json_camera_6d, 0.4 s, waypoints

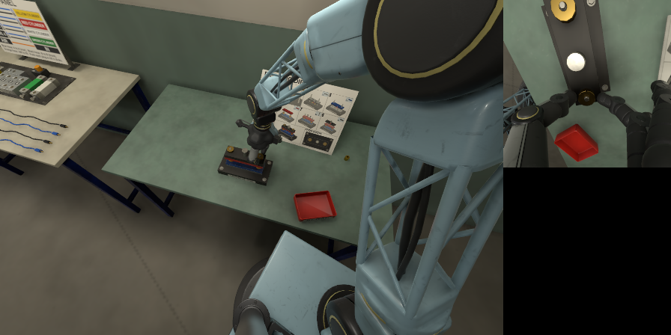R 35 -51 820, 0 51 86, 53 -73 44, 34, tips 0 -30 176, 30 109 169, 0 27 178, -30 109 169. Camera 821, 0 -51 -86
{"arm": {"position": [0.035, -0.051, 0.820], "rotation": [-0.847, -0.459, 0.269, 0.532, -0.726, 0.435], "gripper": 0.034, "thumb": [0.000, -0.030, 0.176], "index": [0.030, 0.109, 0.169], "middle": [0.000, 0.027, 0.178], "ring": [-0.030, 0.109, 0.169]}}

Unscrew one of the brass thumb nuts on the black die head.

{"arm": {"position": [0.034, -0.050, 0.820], "rotation": [-0.276, -0.828, 0.488, 0.961, -0.235, 0.145], "gripper": 0.026, "thumb": [0.000, -0.026, 0.176], "index": [0.030, 0.125, 0.157], "middle": [0.000, 0.023, 0.178], "ring": [-0.030, 0.125, 0.157]}}
